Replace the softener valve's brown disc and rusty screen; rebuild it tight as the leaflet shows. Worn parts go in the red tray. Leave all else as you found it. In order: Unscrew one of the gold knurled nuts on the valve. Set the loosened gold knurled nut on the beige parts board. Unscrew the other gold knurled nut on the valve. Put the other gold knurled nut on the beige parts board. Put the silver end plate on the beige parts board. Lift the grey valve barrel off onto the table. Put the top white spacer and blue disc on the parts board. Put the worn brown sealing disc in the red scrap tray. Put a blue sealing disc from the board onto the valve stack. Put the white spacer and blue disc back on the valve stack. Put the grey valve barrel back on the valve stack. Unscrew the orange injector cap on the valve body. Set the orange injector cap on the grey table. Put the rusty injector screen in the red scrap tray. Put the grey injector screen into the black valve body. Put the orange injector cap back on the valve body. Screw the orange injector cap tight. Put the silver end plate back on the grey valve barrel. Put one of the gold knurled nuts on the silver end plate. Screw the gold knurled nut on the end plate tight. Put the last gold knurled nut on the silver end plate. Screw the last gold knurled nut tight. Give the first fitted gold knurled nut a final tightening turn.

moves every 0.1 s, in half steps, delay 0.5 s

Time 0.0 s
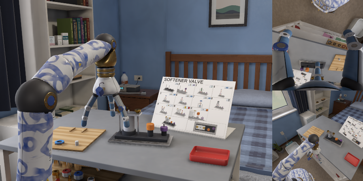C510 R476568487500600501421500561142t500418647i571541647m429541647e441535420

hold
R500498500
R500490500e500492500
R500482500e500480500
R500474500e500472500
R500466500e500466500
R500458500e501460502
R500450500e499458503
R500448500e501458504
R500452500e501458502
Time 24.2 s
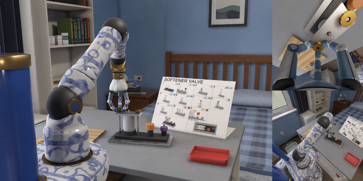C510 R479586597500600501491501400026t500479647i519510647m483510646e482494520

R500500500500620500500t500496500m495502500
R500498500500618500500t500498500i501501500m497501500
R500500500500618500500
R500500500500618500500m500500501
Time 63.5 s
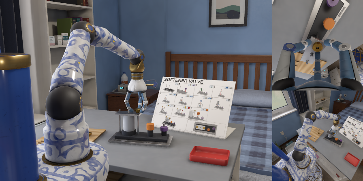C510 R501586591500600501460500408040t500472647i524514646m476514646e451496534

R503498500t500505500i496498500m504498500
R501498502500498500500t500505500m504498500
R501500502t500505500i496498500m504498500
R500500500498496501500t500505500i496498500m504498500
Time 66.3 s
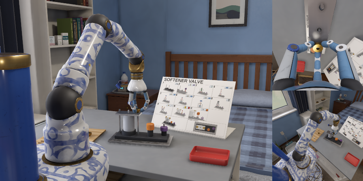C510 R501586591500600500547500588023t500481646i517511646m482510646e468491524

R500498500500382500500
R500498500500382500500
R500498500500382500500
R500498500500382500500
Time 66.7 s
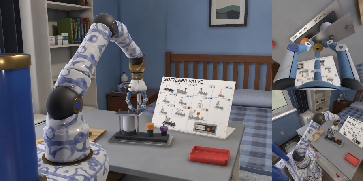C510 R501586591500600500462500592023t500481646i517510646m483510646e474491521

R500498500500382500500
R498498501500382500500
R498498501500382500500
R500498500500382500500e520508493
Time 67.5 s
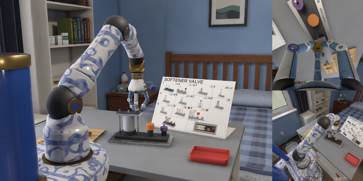C510 R502586591500600500411500455023t500481646i517510646m483510646e484493518

hold
hold
Ri481486488
hold
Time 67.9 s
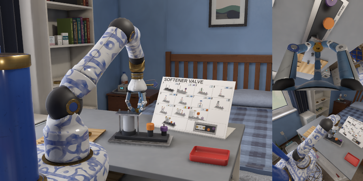C510 R501586591500600500475500403023t500481646i517510646m483510646e489495516

R500496500
hold
hold
R500496497500502500500t500508497i489493495m511494495
R500496497500504500500t500499500i499500500m500499500
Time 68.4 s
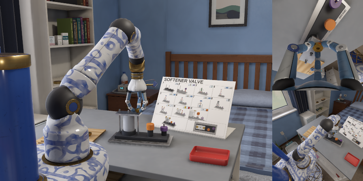C510 R501586591500600500476500403023t500481646i518510646m483510646e489495516

R500496497500506500500i501501500m499500500
R499496498500516500500t500499500i501501500m499501500
R500498500500554500500t500499499i502501499m499501499
R500500500500594500500t500498499i502501499m498501499
R500500500500614500500t500494500i505503500m494503500
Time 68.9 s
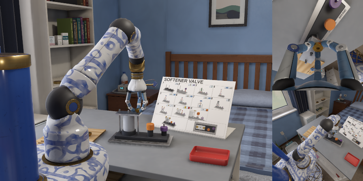C510 R501586591500600500475500403024t500481646i518510646m483510646e489495515

R500500500500618500500t500494500
R499500498500618500500i503502501m496502501
R499500498500618500500
R500498500500618500500
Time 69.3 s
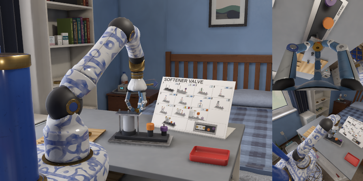C510 R501585591500600500449500414029t500478646i520511646m481512646e487494516

R500498500498618501500
R500500500498618501500
R500500500499618498500
R500500500499618498500
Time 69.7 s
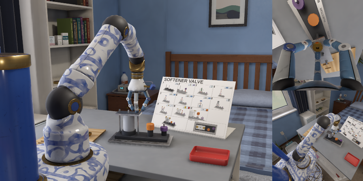C510 R501585591500600501404500474039t500472646i524513646m476514646e482492518

R500498500500618500500
R500498500500618500500
R500500500500618500500
R498500501500618500500
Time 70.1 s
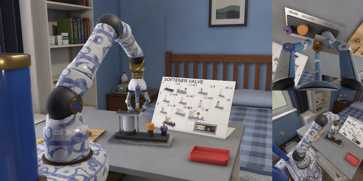C510 R501585591500600500425499566041t500472646i524514647m475514647e475491521

R500500500500618500500
R500500500500618500500
R500500500500618500500
R500500500500618500500
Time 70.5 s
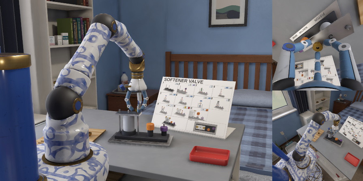C510 R501585591500600500504500600041t500472646i524514647m475514647e470491523

R499500498499618498500
R499500498499618498500
R500500500500618500500
R500500500500616500500
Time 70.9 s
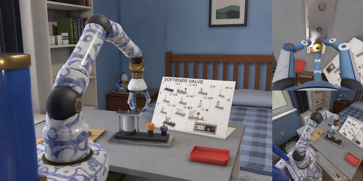C510 R501585591500600500580500560041t500472646i524514647m475514647e465491526

R500498500500618500500
R500498500499618498500
R500500500499618498500
R500500500500618500500
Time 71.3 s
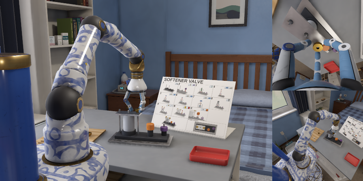C510 R501585591500600500597500477041t500472646i524514647m475514647e460492528

R500500500500618500500
R500500500499618498500
R500500500499610498500
R499500498500568500500
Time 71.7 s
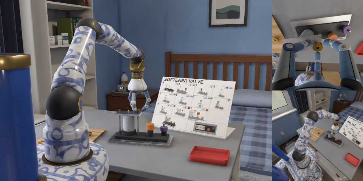C510 R501585591499600500544500410041t500472646i524514647m475514647e454494531

R500500500500524500500
R500500500
hold
hold
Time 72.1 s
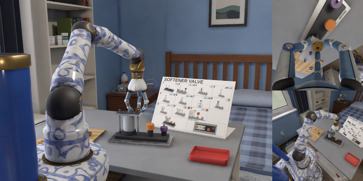C510 R501585591500600500460500409041t500472646i524514647m475514647e449497534

R502500499500500500500
hold
R502502499
hold
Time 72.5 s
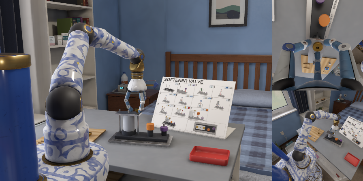C510 R501585591499600500442500419041t500472646i524514647m475514647e449498535

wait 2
Rt500504500i496498500m504497500
R500498500500498500500
R500498500500496500500i495498500m505497500
R500500500t500504501i495498500m505498500
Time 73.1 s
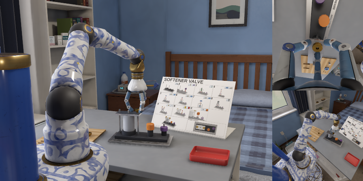C510 R501586591499600500442500419041t500472646i524514647m475514647e449498535

R500500500500498500500t500504501i496498500m505498500
R500500500500496500500t500504500i496497500m505497500
R500500500500494500500t500503500i500499500m500500499
R500500500500484500500t500507497i492495496m509495496
R498500501500446500500t500513494i484491491m517491491
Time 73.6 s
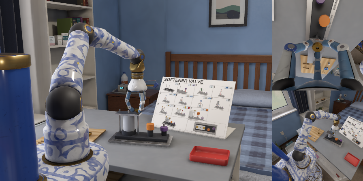C510 R501585591499600500443500418032t500476646i520512647m480511647e449498535

R498500501500406500500t500515493i481489489m521489489
R500498500500386500500t500513494i483490491m517491491
R498498501501382502500t500514494i482488490m519490490
R498498501501382502500t500515492i481487488m521490488
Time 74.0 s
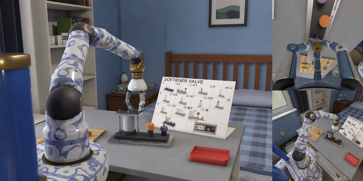C510 R501585591500600500449500414027t500479647i518511647m481510647e449497534

R499498498500382500500t500516492i480486487m522489487
R499498498500382500500
R499498498501382502500
R499498498501382502500
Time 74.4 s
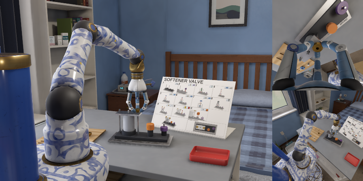C510 R501586591500600500523500403024t500480646i517511646m482509646e454495532

R499498498501382502500
R499498498500382500500
R499498498500382500500
R499498498500382500500
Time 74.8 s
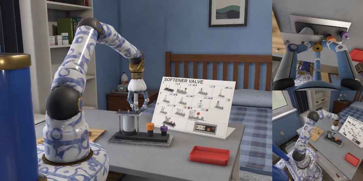C510 R501586591500600500590500456024t500480646i517511646m483510646e459492529

R500498497498382501500
R500498497498382501500m523490488
R500498497500382503500e520498490
R500496497501382502500
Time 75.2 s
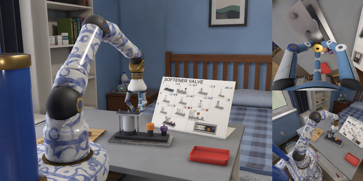C510 R501586591501600500591499541024t500480646i517511646m482510646e465491526

R500498497500382500500
R500498497500384500500
R502498499500384500500
R502498499500382500500
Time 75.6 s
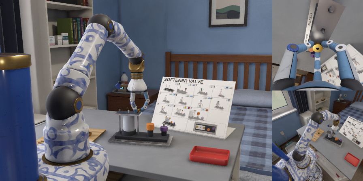C510 R501585591500600500526500597024t500481646i517511646m483510646e470490523

R502498499500380500500
R502498499500382500500
R502498499500382500500
R500498500500382500500
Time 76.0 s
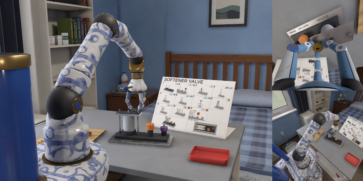C510 R501585591500600501443500582024t500480646i517511646m483510646e475490521

R500498500500382500500
R500496500500382500500
R500498500500382500500
R500500500500382500500
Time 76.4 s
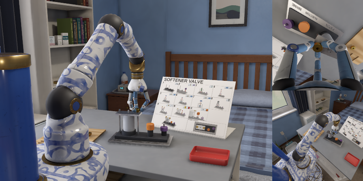C510 R501585591500600501400500508024t500481646i517511646m483510646e481492518

R500500500500390500500
R500496500500432500500e524512489
R500494500500474500500
R500494500t500513494i482489490m520491489
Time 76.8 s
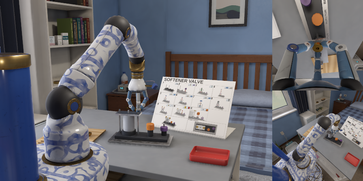C510 R502585591500600500423500436024t500480646i517510646m483510646e485493517

Rt500510495i485490492m517493491
hold
Rm517493492
Ri485491492
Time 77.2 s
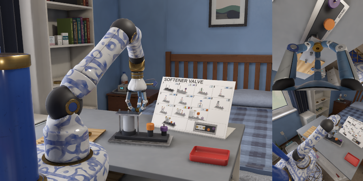C510 R502585591500600500477500403024t500480646i517510646m483510646e491496515

hold
R498498501
hold
hold
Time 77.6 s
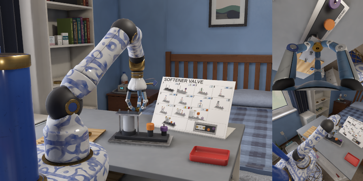C510 R502584591500600500477500403024t500479646i518509646m483510646e491496515

hold
R497484500
R490468500
R458464497t500511496i484492492m515492492
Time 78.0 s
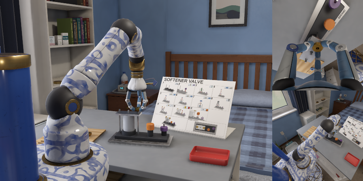C510 R501584591500600500476500403025t500480646i518510646m483511646e491496515

R424472496
R390484494500500500500t500512495i483491491m517492491
R371498493t500514494i481490490m519491490
R366512492t500515493i479488488m521490488
R370526491t500516492i478488487m522489487
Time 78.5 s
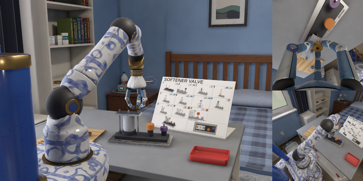C510 R499580591500600500476500403025t500480646i518510646m483511646e488493514

R381550493501502502500
R397574493
R410592494
R419598496
